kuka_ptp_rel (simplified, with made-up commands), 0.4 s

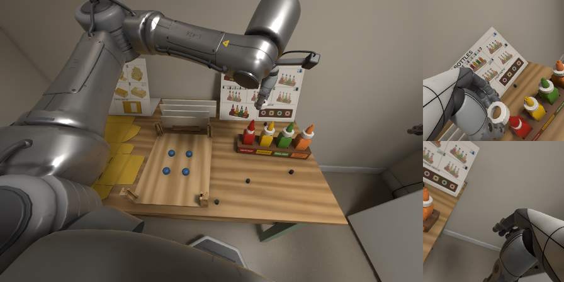R joints 54 105 -45 108 -87 59 -155, 538 -439 247, 0 0 -100, 100 0 0, 104, tips 9 -10 133, 25 112 135, 6 113 135, -11 113 131. L joints 99 47 -73 127 70 -90 98, 565 4 272, -1 -1 -100, -100 7 1, 34, tips 14 -24 134, 26 -75 135, 7 -74 135, -11 -47 60. Torso joints 697. Base. Camera 129 24 533, 62 22 -75, 33 -94 0

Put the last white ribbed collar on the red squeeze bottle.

R: PTP_REL {A1 0.02, A2 -0.03, A3 0.01, A4 0.03, A5 -0.05, A6 0.04, A7 0.05}
L: PTP_REL {A1 0.93, A2 -2.77, A3 -1.73, A4 -4.94, A5 1.03, A6 -5.31, A7 8.40}
L: GRIP(19.1)
